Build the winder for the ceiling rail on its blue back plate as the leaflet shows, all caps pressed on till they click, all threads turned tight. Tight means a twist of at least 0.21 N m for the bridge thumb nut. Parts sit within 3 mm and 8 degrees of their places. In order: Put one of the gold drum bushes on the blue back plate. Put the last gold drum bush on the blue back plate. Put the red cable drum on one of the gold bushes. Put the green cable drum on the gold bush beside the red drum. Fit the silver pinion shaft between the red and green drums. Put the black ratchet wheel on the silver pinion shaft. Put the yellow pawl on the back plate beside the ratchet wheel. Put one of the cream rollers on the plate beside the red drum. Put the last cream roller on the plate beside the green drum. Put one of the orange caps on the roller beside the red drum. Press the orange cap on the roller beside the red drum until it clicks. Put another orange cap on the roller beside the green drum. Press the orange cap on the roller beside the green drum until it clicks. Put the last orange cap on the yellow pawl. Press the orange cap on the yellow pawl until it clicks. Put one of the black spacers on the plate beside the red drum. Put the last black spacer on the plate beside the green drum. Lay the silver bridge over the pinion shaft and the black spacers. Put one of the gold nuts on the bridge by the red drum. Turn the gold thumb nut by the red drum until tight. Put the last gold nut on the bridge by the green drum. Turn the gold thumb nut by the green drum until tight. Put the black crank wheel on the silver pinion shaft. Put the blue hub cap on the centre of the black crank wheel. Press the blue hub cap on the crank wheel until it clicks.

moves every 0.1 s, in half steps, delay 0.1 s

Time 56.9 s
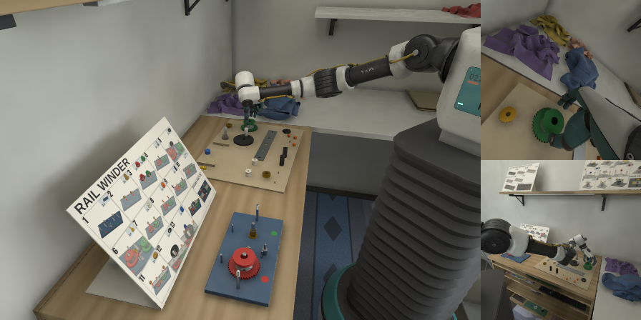C533 R509646565500600500539500592054t515515624i524584626m506583625r490540565l479539559e579591520

R504514497t500494500l500500501
Rt500495500
R504496499502500502500t500498500
hold
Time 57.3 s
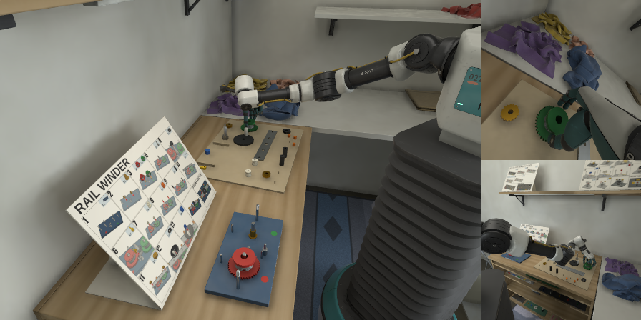C533 R509648565500600500539500592061t515508624i524584626m506585625r490540566l479539560e578592518

Rt500506500i500495500m500495501
hold
R506496497t500505500i500495500m500495500
Rt500499500i500495500m500494500
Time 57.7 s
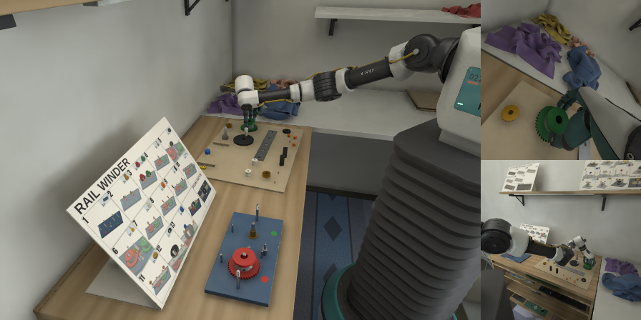C533 R509648564500600500539500592053t515512624i524580626m506580626r490540566l479539560e578592519

Ri500495500m500495500
Ri500495500m500495500
Rt500501500i500499500m500499500
Rt501513499i500495499m500495498r500500499l500500499
Rt502525496i499489497m500490496r500500497l500500497
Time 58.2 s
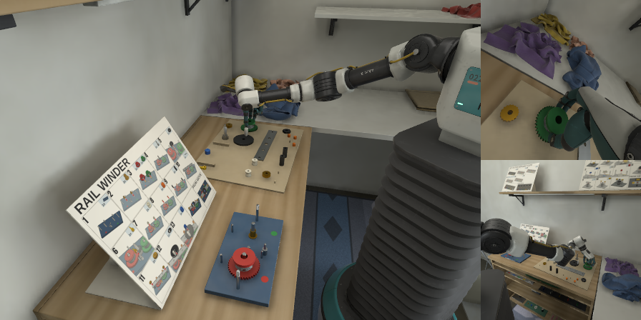C533 R509648565500600500539500592049t515511624i524575626m506575626r490540566l479539560e579592519

Rt502533493i498484496m500485495l501500497
R504484497t502531493r500500497
R504464497t502532492i498483496m500484495r500500497l501501498
R504436499r500500497l500500498
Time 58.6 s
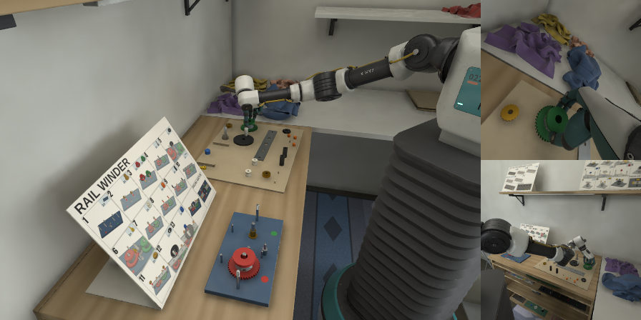C533 R509648564500600500539500592044t515514624i524574625m506573625r490540563l479539557e579592519

R506412499r500500497l500500498
R506408499r500500497l500500498
R506426497
R504454497r500501498l500501498
